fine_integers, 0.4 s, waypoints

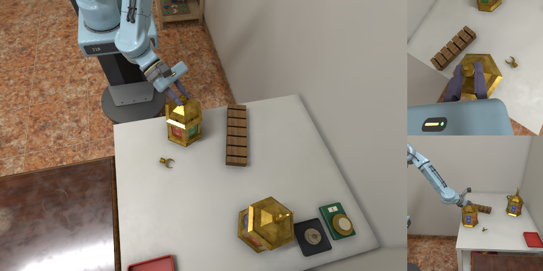R 634 232 183, 68 49 -55, 58 -81 -1, 21. Camera 1030 180 707, -45 15 -88, 24 97 5
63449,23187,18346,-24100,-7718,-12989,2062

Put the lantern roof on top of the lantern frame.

63443,23190,18345,-24097,-7695,-12979,3562
